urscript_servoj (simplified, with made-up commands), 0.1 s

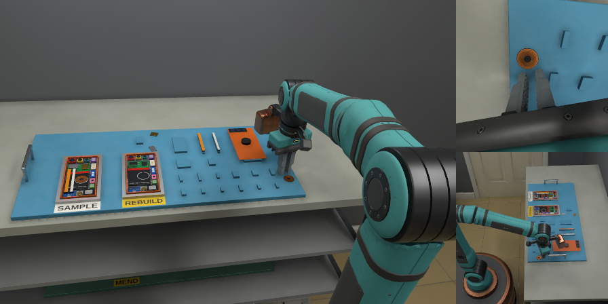R joints 2 -11 119 0 72 -23, 530 -14 28, 0 0 -100, -36 93 0, 12. Camera -384 334 710, 82 -17 -55, -15 -99 8
servoj([0.0323, -0.1887, 2.0791, 0.0049, 1.2499, -0.4069])
rq_move(226)

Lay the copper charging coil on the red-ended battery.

servoj([0.0366, -0.1926, 2.0938, 0.0049, 1.2390, -0.4035])
